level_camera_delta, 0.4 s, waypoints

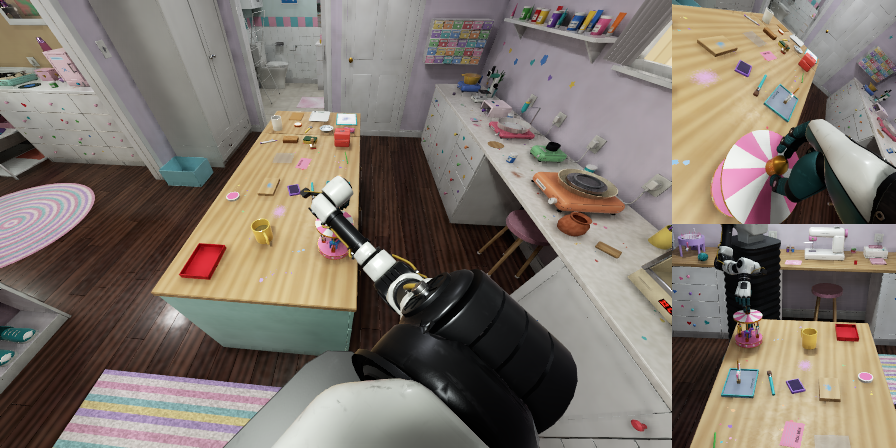R -6 603 620, -1 100 0, 5 0 100, 32, tips 15 23 124, 24 71 126, 6 70 126, -10 41 65, -22 40 59. Base. Head -44 47. Camera 803, 0 73 69, 100 0 0

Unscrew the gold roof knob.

R500501499499603499499t500500500i501501500m500500500r500499501l501500501 B500500500
